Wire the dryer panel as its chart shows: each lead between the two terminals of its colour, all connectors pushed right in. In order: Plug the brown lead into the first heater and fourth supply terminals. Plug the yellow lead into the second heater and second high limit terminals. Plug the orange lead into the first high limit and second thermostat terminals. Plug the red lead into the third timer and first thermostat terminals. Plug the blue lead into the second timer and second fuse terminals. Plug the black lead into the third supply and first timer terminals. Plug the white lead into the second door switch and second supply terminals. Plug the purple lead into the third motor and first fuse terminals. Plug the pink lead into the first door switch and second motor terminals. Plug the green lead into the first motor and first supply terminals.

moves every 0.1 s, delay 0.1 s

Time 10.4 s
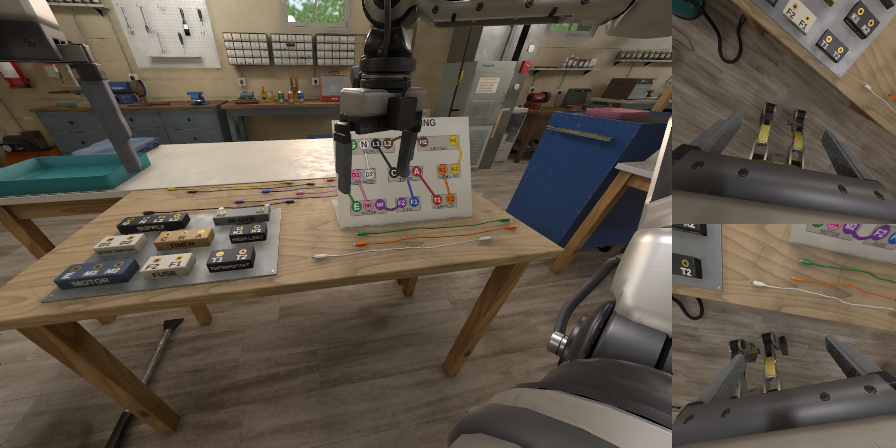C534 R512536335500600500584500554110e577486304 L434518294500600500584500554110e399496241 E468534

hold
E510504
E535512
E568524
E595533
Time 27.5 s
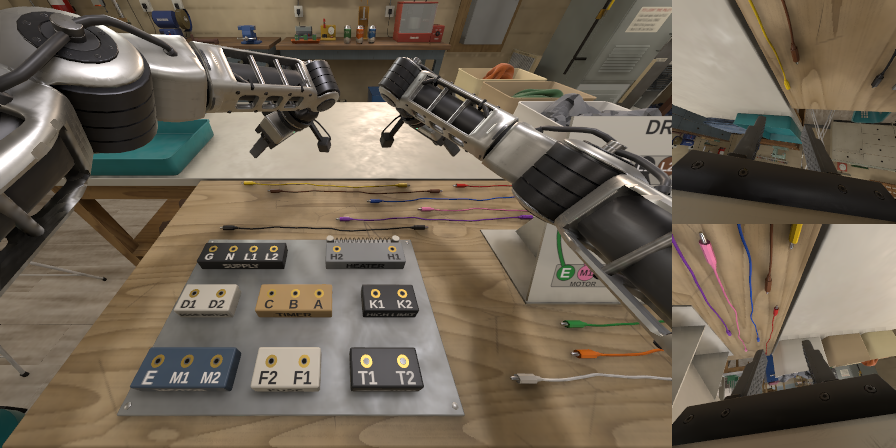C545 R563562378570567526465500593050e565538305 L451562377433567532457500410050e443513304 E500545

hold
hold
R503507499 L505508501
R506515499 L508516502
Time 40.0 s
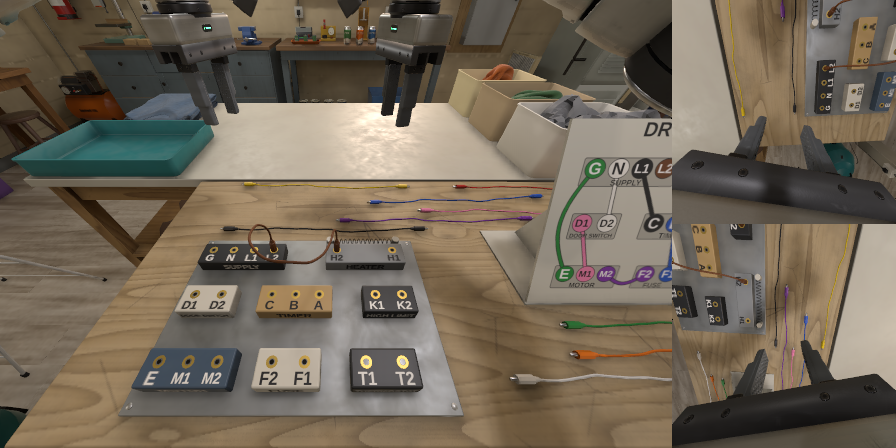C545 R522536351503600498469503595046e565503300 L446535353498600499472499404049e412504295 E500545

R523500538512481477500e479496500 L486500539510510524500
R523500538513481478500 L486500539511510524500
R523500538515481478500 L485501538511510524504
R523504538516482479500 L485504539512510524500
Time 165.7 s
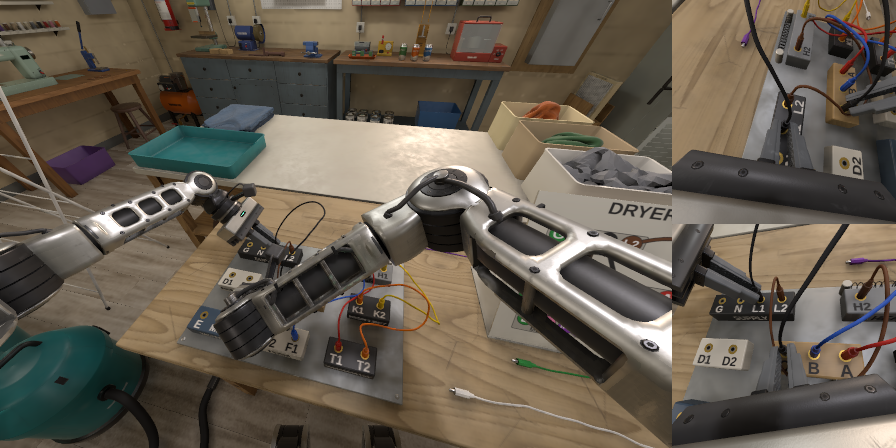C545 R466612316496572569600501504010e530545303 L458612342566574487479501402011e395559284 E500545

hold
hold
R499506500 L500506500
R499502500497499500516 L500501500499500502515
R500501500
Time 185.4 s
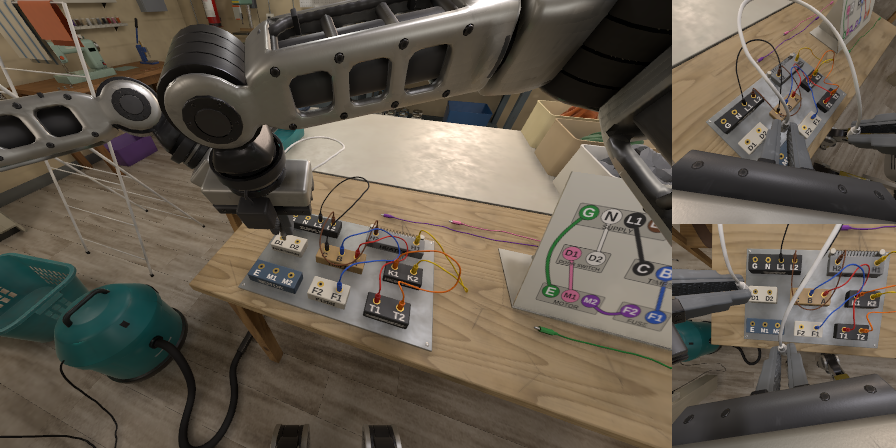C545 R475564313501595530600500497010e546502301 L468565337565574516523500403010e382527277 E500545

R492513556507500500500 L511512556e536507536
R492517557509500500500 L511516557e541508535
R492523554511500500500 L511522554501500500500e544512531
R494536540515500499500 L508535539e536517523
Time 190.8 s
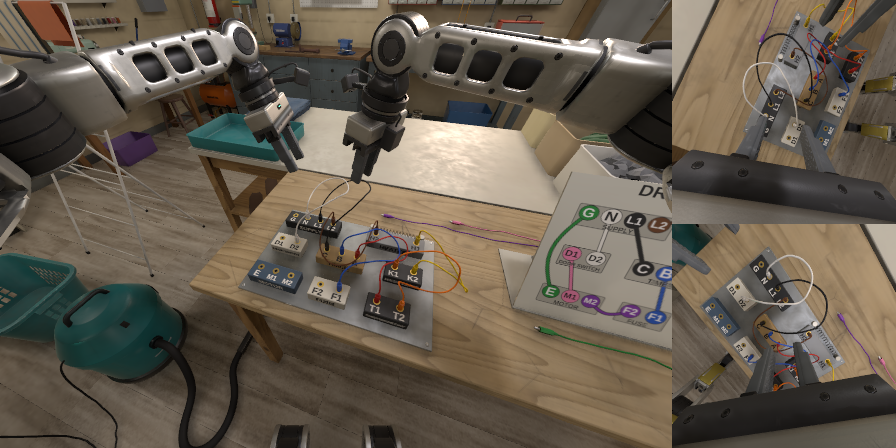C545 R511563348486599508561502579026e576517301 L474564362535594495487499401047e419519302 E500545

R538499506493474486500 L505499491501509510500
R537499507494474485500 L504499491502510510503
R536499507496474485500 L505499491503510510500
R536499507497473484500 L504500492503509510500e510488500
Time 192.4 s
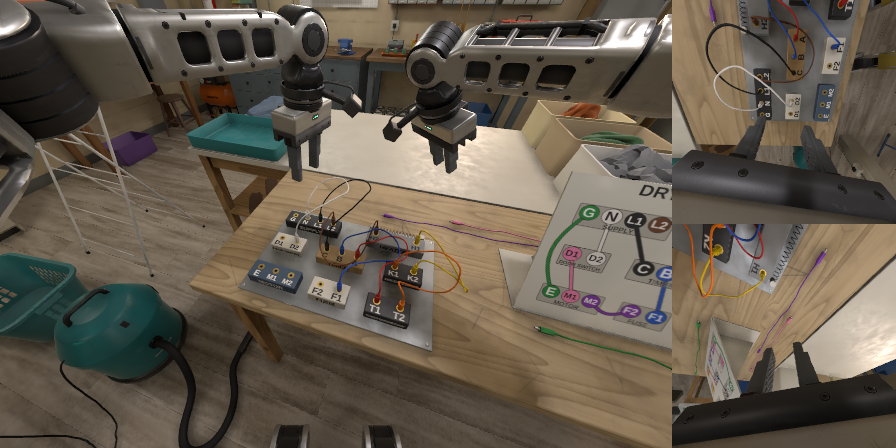C545 R554562356543589517460502592026e582510297 L480563351494600502451499413050e430509303 E500545

B501500474
B502500463
R502500499 L502500500 B502500465
B502500480
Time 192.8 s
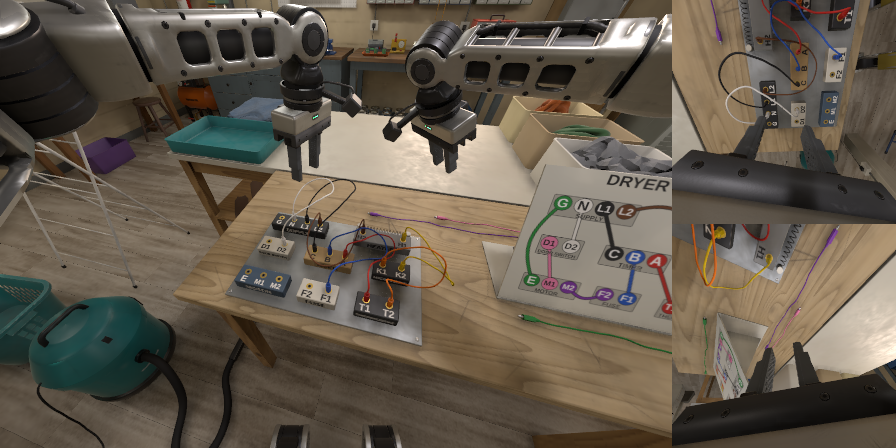C545 R554562356543589517460502592026e581510298 L480563351494600502451499413050e428509301 E500545

R499500500 B507500488
R497500501 L497500500 B520500479
R500501502 L500501501 B535499461
B548497446
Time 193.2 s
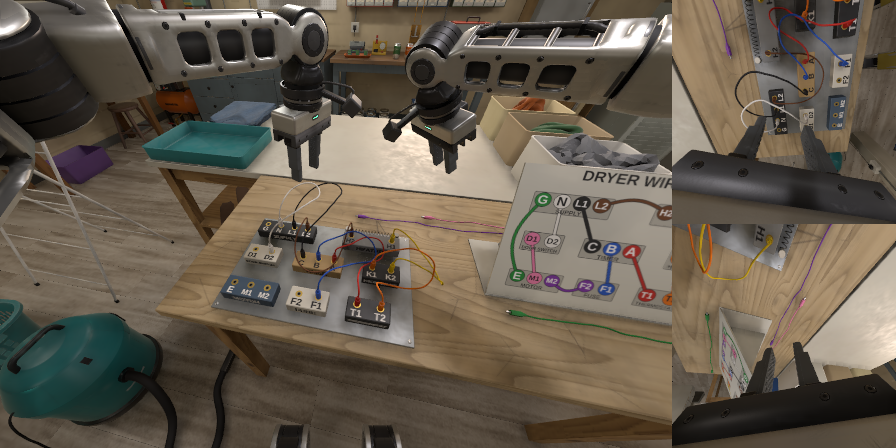C545 R554562357543588517460502592026e582510297 L480563352494600502451499413050e429509301 E500545

R503502501 B554497439
B554497440
L500500500 B547498447
B536498460
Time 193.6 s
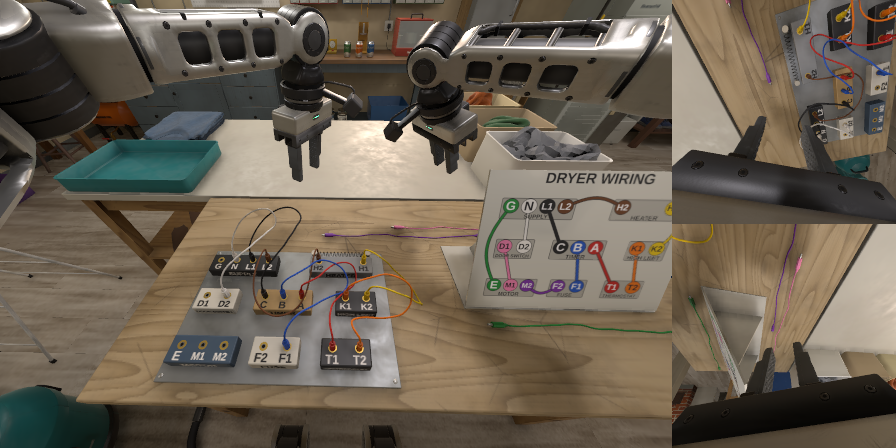C545 R555562356543589517460502592026e581510296 L481563351494600502451498413050e428509298 E500545

B520499477
L499498498
R498498498 L497498497
L498499498
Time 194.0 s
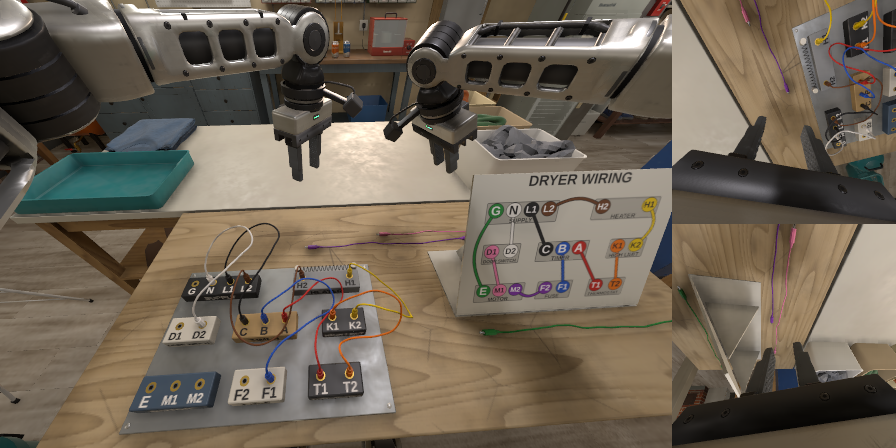C545 R554562356543589517460502592026e583510297 L480563351494600501451498413050e430509303 E500545

hold
hold
R500500500
hold
hold
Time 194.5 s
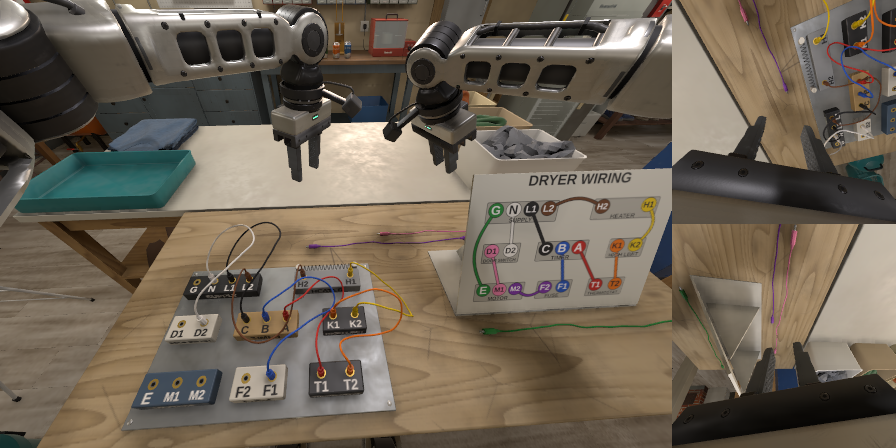C545 R554562356543589517460502592026e582510297 L480563351494600502451499413050e430509303 E500545

hold
L500506500504500506500
L499514500509500513500
L500521500512500519500
L500526500513500522500
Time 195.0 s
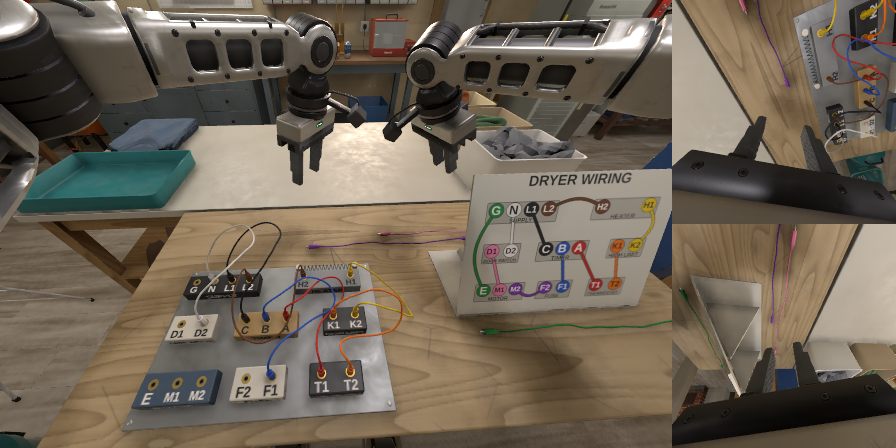C545 R554562356543589517460502592026e582510297 L480566351485599508451499413050e432509303 E500545

L501531499514500523500
L501536499514500523500e538510502
L501541499512501521500
L501544500510501518500
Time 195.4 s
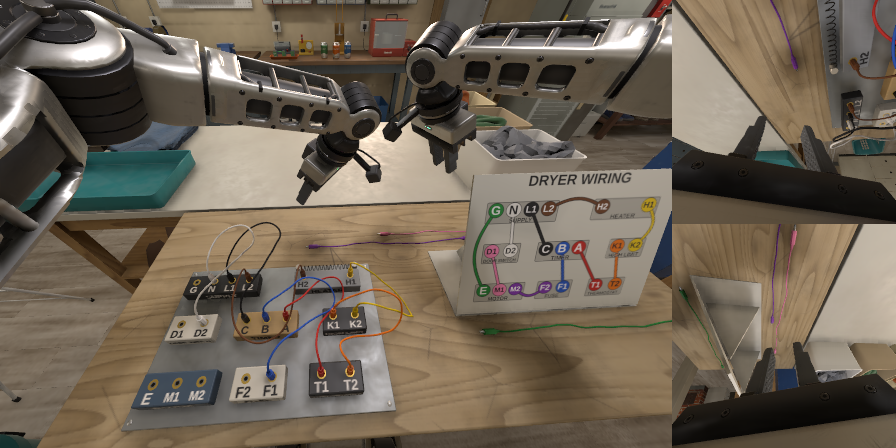C545 R554562356543589517460502592026e582510297 L480579351454585526451500413050e445511304 E500545

L501541500507500513500
L501534500506500509500e517532500
L500526499504500506500e510528500
L500520499502500504500
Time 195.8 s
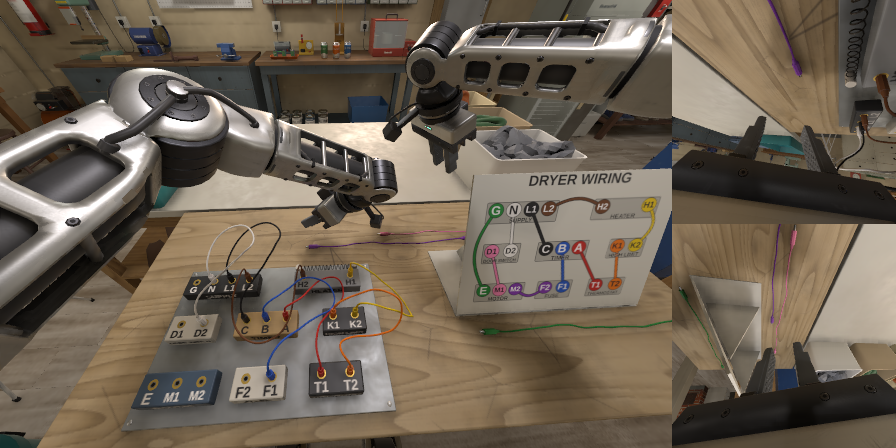C545 R554562356543589517460502592026e582510297 L481596351438570536450500413050e457524304 E500545

L500510500
hold
L500500500
hold
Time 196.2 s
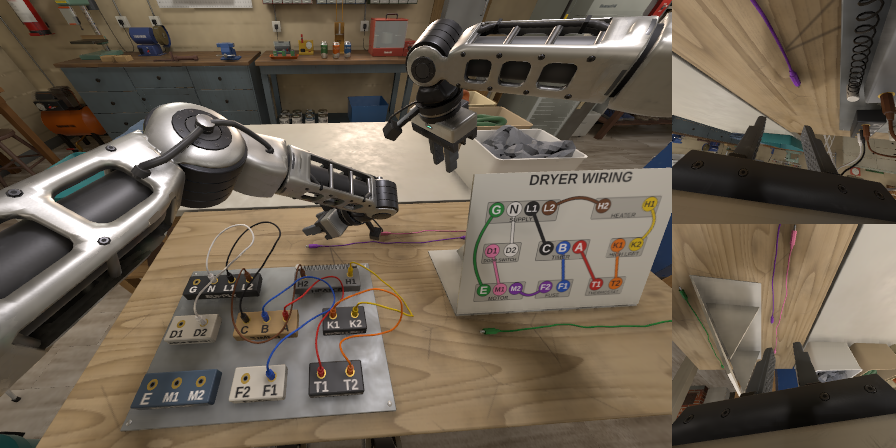C545 R554562356543589517460502592026e582510297 L481601351435567537451500413050e459529304 E500545

L500502501500500500482
Re501500500 L499514500e498514500
L499527500e500527499
L499533500e500532497
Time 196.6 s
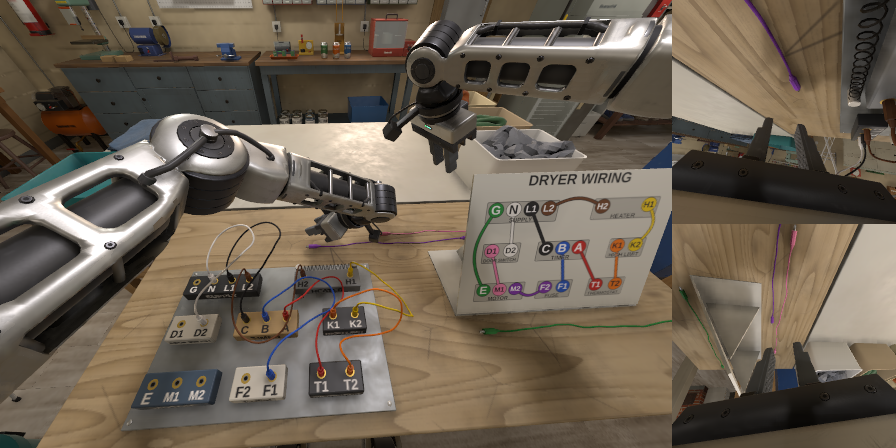C545 R554562356543589517460502592026e582511297 L481605351435567537451500413032e459532304 E500545

L500531500e500528495
L500526499
L500521499
L500517500500501499500e500516497
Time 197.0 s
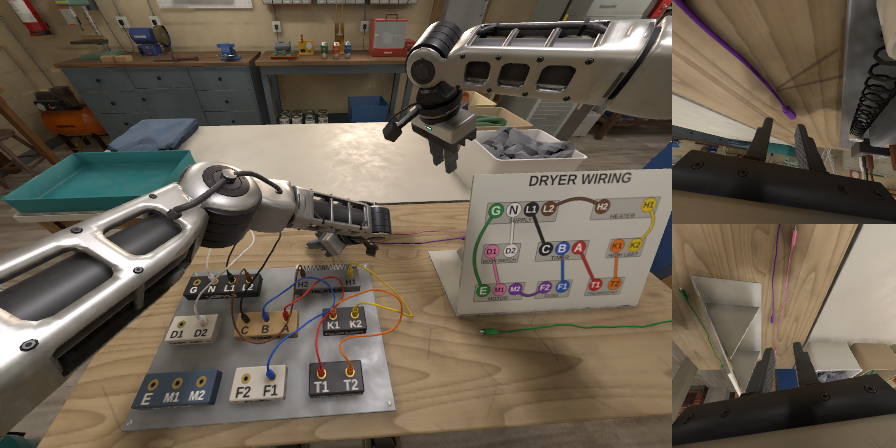C545 R554562356543589517460502592026e583511297 L480617351435567537451500413032e460544302 E500545

L500512500e498514498
L499506500
L500502500
L500502500500500500500
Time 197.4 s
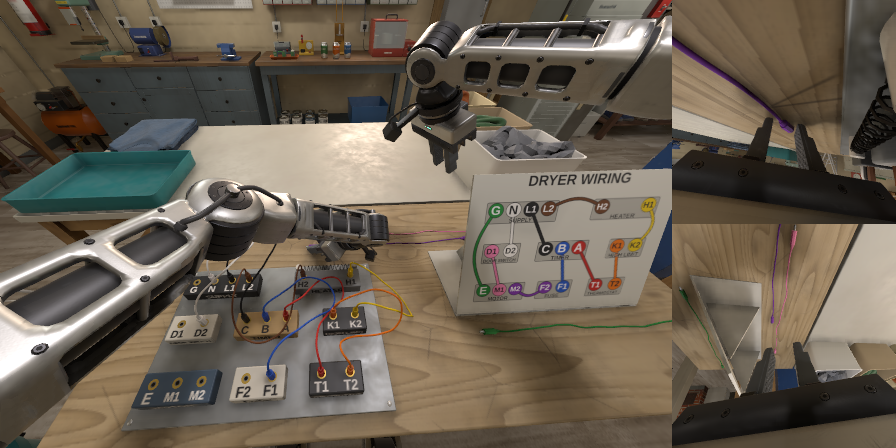C545 R554562356543589517460502592026e582511297 L480621351436567537450500413032e460549301 E500545

L500502500500500500468
hold
hold
hold
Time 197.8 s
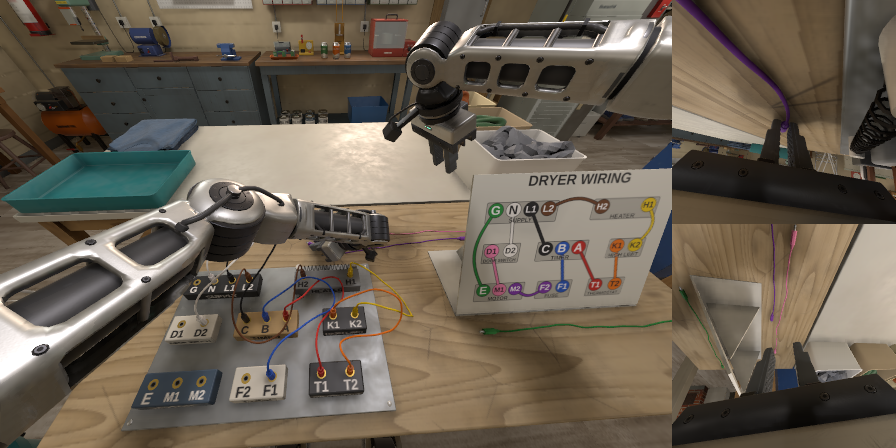C545 R554562356543589517460502592026e582511297 L480621351436567537450500413011e460549301 E500545

hold
hold
L492485501500498500500
L481469502499495500500
L463466504500491500500
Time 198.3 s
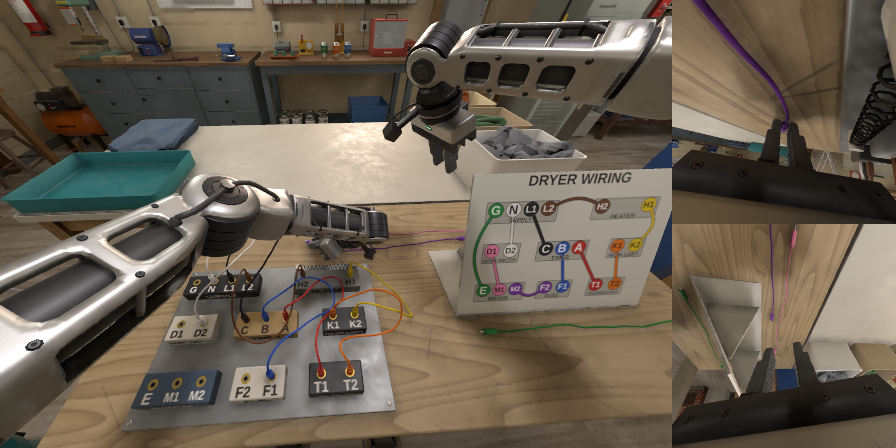C545 R554562356543589517460502592026e582511297 L478617351435567536452500412011e459547302 E500545

L450474503500488500500
L445485502500487500500
L448493501499488500500e464491502
L456498499500491500500e470492500
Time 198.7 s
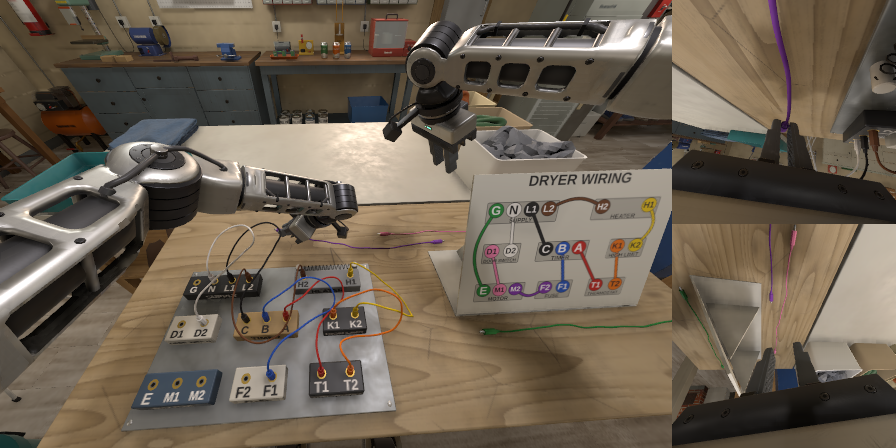C545 R554562356543589517460502592026e583511297 L458608352430567525467500406011e442539306 E500545

L465500498500494500500
L474501498500496500500
L482500499500496500500
L491499500
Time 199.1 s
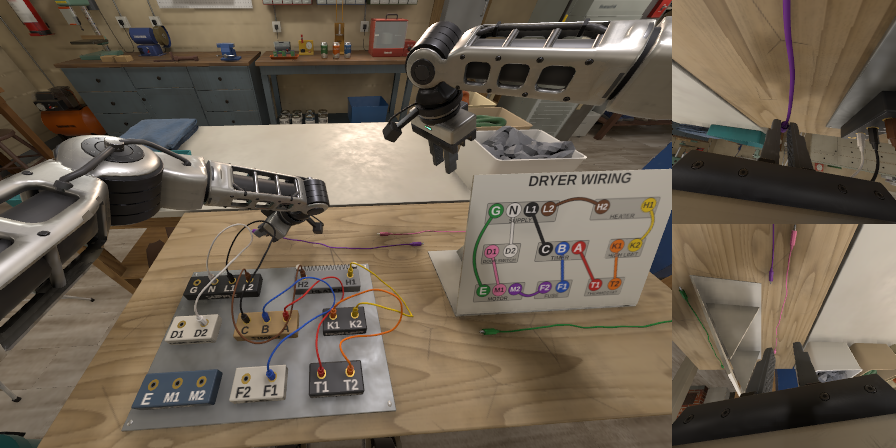C545 R554562356543589517460502592026e583511297 L444608351429568518475500403011e431537305 E500545

hold
hold
hold
R499514498503503497510
R498530497505507494522
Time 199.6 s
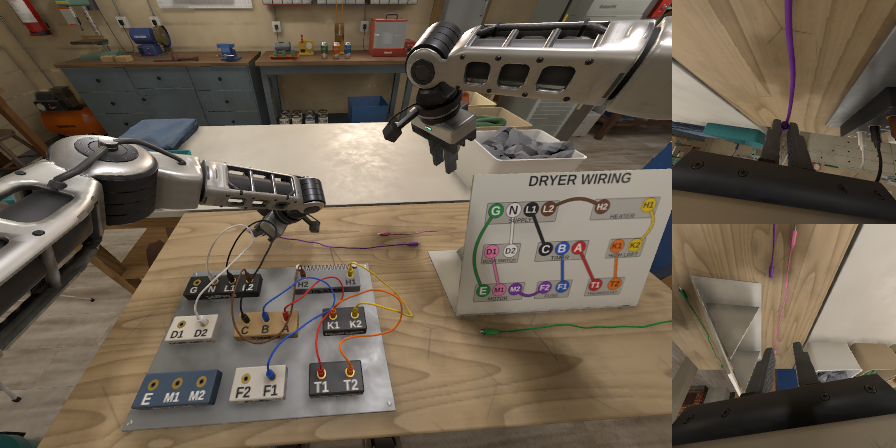C545 R554562356543589517460502592026e583511297 L443608351428567517477500403011e430537305 E500545

R497545496505510490500
R497552495505511487500e474523515
R497553494504511486500
R497548495503511488500
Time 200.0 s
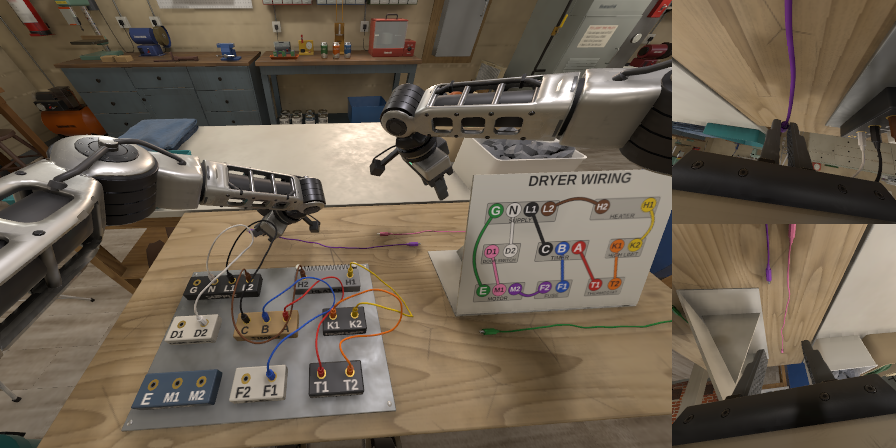C545 R553579355557580516473500596048e576518301 L443608351428567517476500403011e430537305 E500545

R497540496502509490500 L500500500
R498532497502507491505
R498523497501505494500
R499516498500504496500
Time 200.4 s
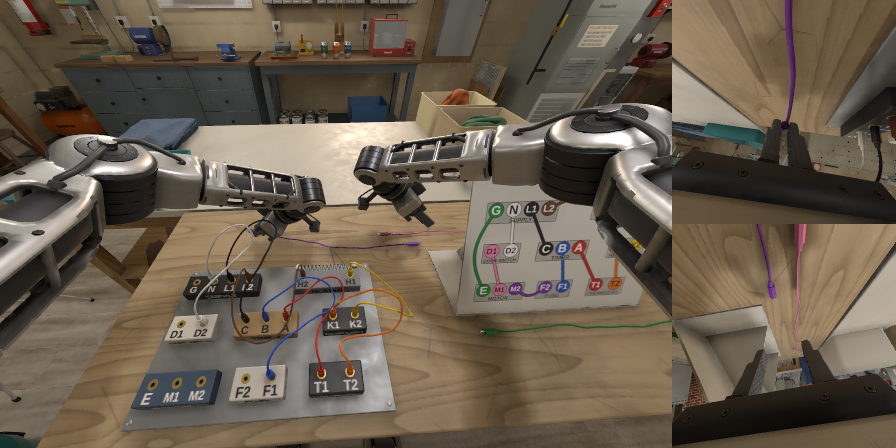C545 R552597353571569510486500599052e564530305 L443607351428567517477500403011e430537305 E500545

R500508499500502498497
hold
hold
hold
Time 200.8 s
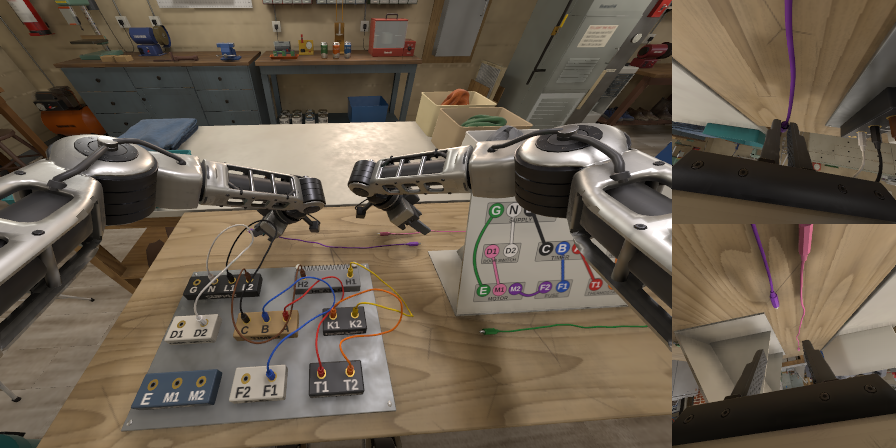C545 R552601352574567507490500599050e561534306 L443607351428567517477500403011e430537305 E500545

hold
hold
R499514500500500500472
R497528500
R497533500
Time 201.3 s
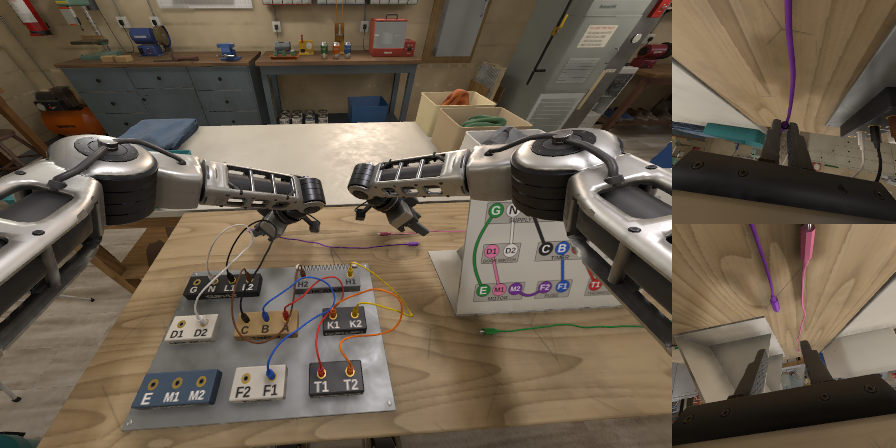C545 R552605352574567507490500599030e561535306 L443607351428567517477500403011e430537305 E500545

R498530501e488516498
R499526500
R499521500
R500516500
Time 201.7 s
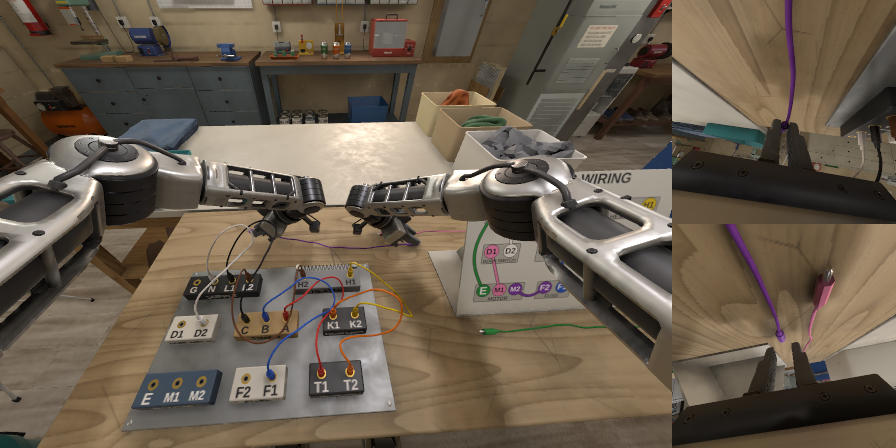C545 R551617352574567507490500599022e555543305 L443608351428567517477500403011e430537305 E500545

R500512500501499501500
R500507500
R500503500500500500500
hold
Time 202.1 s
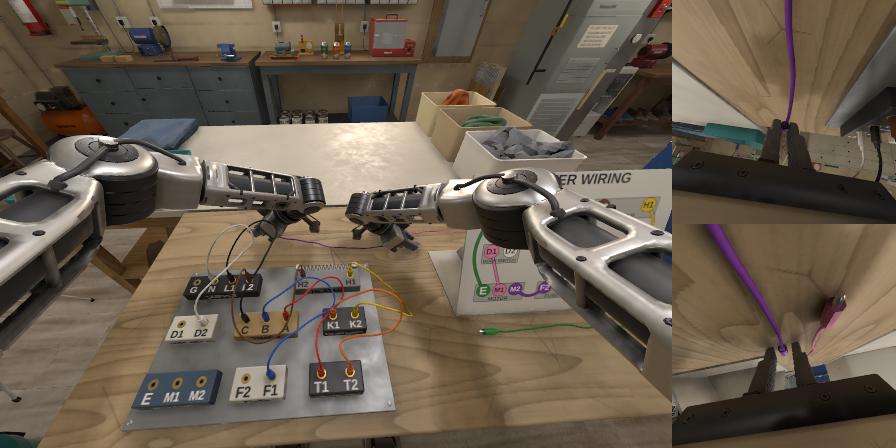C545 R551621352574567508489499599023e554547305 L443608351428567517477500403011e430537305 E500545

R500501500500500500478
hold
hold
hold
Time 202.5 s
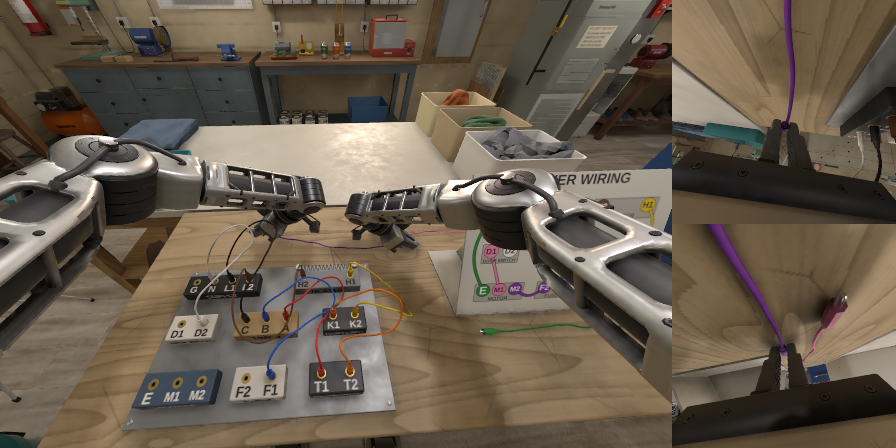C545 R551621352574567508489499599011e554547305 L443608351428567517477500403011e430537305 E500545

R500501501
hold
hold
R499480500499499503500 L501485500499500498500
R497458500499499505500 L503468500498500495500
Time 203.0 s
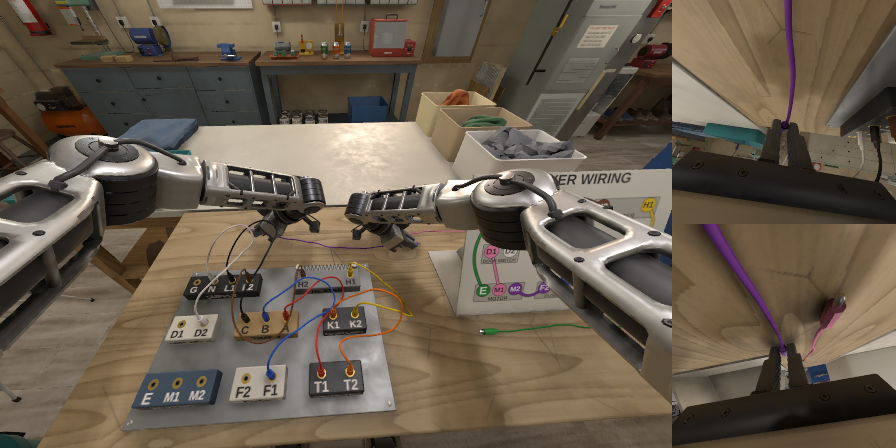C545 R551621352574567508489500599011e554547305 L443607351428568517476500403011e430537305 E500545

R496442501499499507500 L504456500498500492500
R495439500499498508500e525457500 L505454500497500490500e483470496
R496437500498496510500e526456496 L505453501496500487500e481470494
R495437500498494511500e526460493 L505453501496500483500e479474492
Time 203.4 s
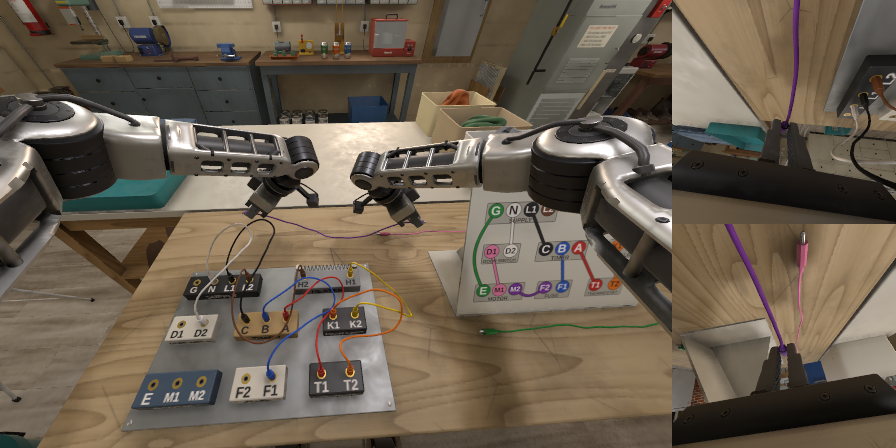C545 R549597353566575510486499599011e564532305 L445589352438577515476500403011e423527304 E500545

R495442501497490513500e526465490 L505457500495500478500
R494448501496488514500 L505462500493499474500
R490458499495491516500 L505469499493499472500
R484467497495496518500 L505476497493498472500
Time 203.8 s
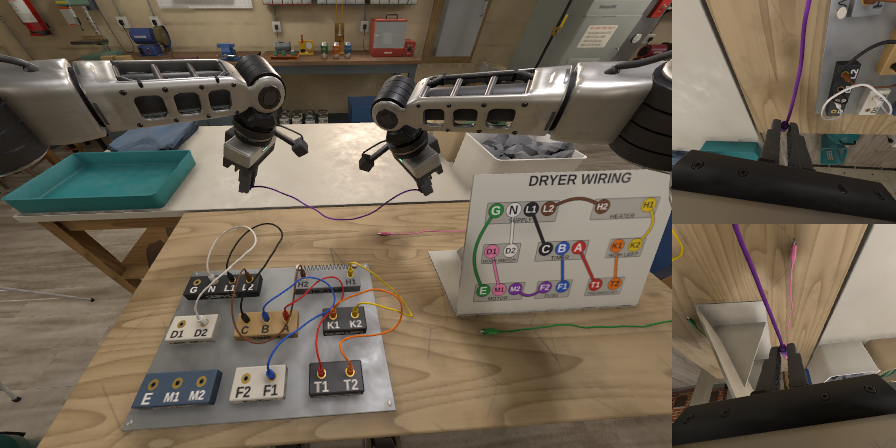C545 R546573353547587514471500596011e575516302 L447571352467594508477500403011e413518300 E500545

R476476494495505519500 L504483494494497474500
R469483491495514520500 L504488492495495477500
R465491488496520519500 L503493491496494481500
R466496488498523518500e499503501 L503497490497495485500
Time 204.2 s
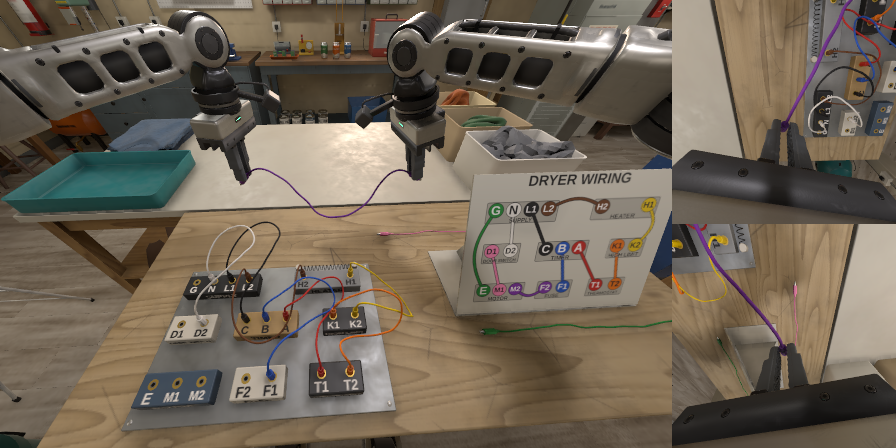C545 R535563350522598504483500598011e578514300 L449564349503600499482500402011e402519295 E500545

R466500488500524516500e501503500 L502500490498495487500
R467501487501525515500e503504500 L502501490498495489500
R466501487502525515500e506506499 L501502490498494490500
R466501488503525515500e507505498 L502501490499494490500
